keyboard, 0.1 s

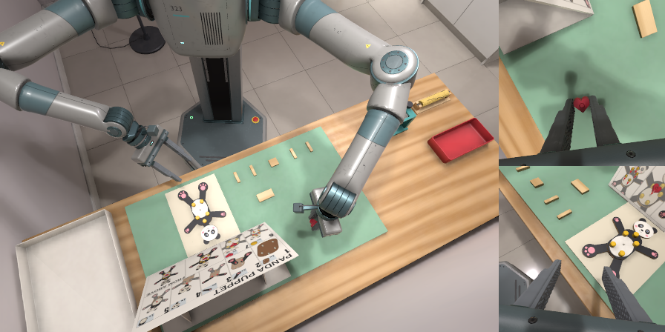R -220 914 381, 57 79 -22, -35 0 -94, 70. L 220 923 197, 1 100 0, -19 0 98, 26. Base. Camera 1005, 1 92 39, 100 -1 0

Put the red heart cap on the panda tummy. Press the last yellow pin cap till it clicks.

R> a5 f1 w7 k1 l2 L> a14 r2 w4 q4 x10
